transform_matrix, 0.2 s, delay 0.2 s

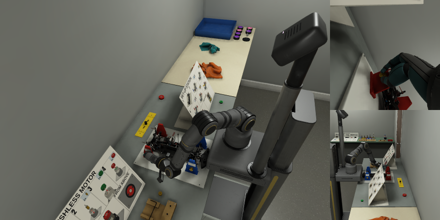R 499 225 45, 51 -47 -72, 82 0 58, 0, tips 4 31 102, 15 49 105, 5 37 55. Base. Camera 74 822 1066, 32 -66 -68, -92 -39 -6
matrix: 0.271 0.815 0.512 0.499 0.881 0.004 -0.472 0.225 -0.387 0.579 -0.717 0.045; gripper: 0.000; thumb: 0.004 0.031 0.102; index: 0.015 0.049 0.105; middle: 0.005 0.037 0.055
base: 0.000 0.000 0.000

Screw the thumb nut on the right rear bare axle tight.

matrix: 0.336 0.707 0.622 0.500 0.878 0.002 -0.478 0.217 -0.339 0.707 -0.621 0.046; thumb: 0.013 0.040 0.099; index: 0.015 0.038 0.100; middle: 0.005 0.038 0.053
